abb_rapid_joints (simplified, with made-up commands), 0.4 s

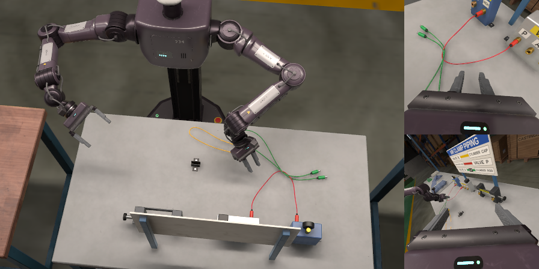R joints 3 76 12 113 -52 31 -92, 507 -246 324, 45 81 -39, 73 -58 -36, 110. L joints 71 63 -88 112 -83 -55 7, 492 372 90, 46 47 -75, 73 -69 1, 34. Torso joints 786. Base. Camera 1275 249 1954, -44 -5 -90, -10 100 -1
T_ROB_R: MoveAbsJ [3.0,75.5,11.9,112.6,-51.8,30.8,-91.8], v10, fine, tool0;
T_ROB_R: g_MoveTo 110.0;
T_ROB_L: MoveAbsJ [71.4,63.4,-88.4,112.4,-82.7,-54.6,6.8], v10, fine, tool0;
T_ROB_L: g_MoveTo 34.1;
Set_torso [785.9];
Set_base [0.0,0.0,0.0];

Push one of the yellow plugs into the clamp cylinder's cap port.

T_ROB_R: MoveAbsJ [2.9,75.4,12.1,112.6,-51.9,30.8,-91.9], v10, fine, tool0;
T_ROB_L: MoveAbsJ [93.9,54.9,-117.0,113.5,-83.3,-45.9,25.0], v300, fine, tool0;
